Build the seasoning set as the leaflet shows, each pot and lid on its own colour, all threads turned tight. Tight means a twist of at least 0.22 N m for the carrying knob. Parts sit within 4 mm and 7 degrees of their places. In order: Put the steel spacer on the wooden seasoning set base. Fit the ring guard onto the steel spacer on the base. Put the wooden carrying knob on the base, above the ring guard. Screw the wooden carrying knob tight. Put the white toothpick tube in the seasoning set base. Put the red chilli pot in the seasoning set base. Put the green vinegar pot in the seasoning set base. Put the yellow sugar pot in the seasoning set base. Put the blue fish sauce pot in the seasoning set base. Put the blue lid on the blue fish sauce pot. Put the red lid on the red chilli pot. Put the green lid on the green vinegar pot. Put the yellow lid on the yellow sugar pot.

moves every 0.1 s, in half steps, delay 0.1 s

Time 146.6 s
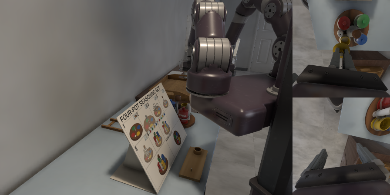C523 R606608540500600500400500501094e616493502 L559605531500600499416500553014e552508473

L490562501
L498580496
L499582497
L499566497
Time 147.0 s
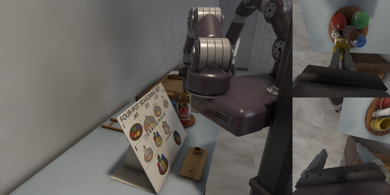C523 R607608540500600500400500501094e616493502 L555616533500600500415500552014e551518477

L499546497
L500522496
hold
hold
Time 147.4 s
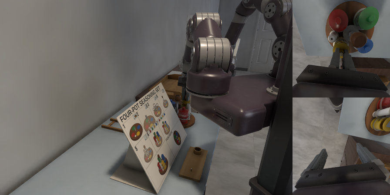C523 R606608540500600500400500501094e616493502 L555627533500600500415500552014e551526479

hold
L500506500
L500514500
L501518498
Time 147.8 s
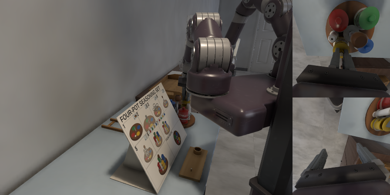C523 R607608540500600500400500501094e616493502 L555628533500600500415500552014e551526479

L501514498
L499512497
L499508497
L499504497
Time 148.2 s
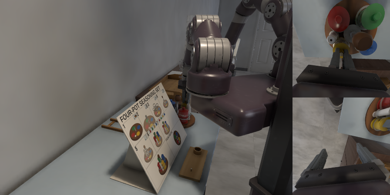C523 R607608540500600500400500501094e616493502 L555632533500600500415500552014e551529479

hold
hold
L499500497500500500514
hold
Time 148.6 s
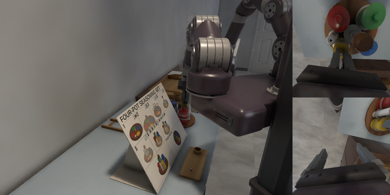C523 R606608540500600500400500501094e616493502 L555632533500600500415500552014e551530480

hold
hold
L499484497
L499460497
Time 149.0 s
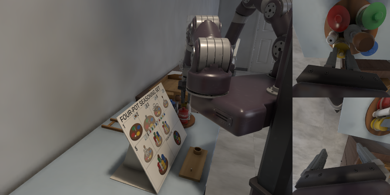C523 R607608540500600500400500501094e616493502 L555632533500600500415500552028e551530480

L496434495
L493414493
L478408486500500500540
L459412479498500499540
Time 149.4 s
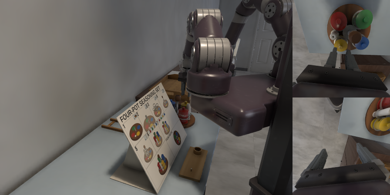C523 R607608540500600500400500501094e616493502 L554617532500600501415499552028e551520477

L439430470498500499540
L423452462498500499526
L412472455
L409488453
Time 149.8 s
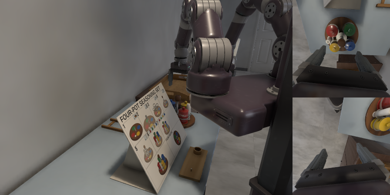C523 R606608540500600500400500501094e616493502 L540605526501600501415500552094e543505471

L413502454
L420514458
L436518467
L456518476
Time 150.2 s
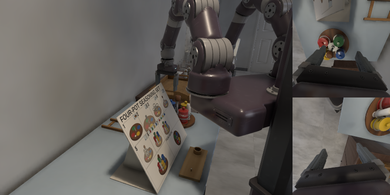C523 R606608540500600500400500501094e616493502 L523606517501600500415501552094e533501467

L476512485
L491506492
hold
hold
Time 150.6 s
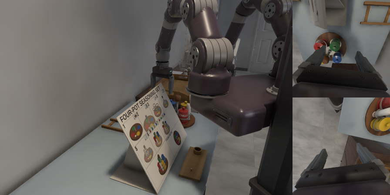C523 R606608540500600500400500501094e616493502 L518608515500600500415500552094e530502467

hold
hold
hold
hold
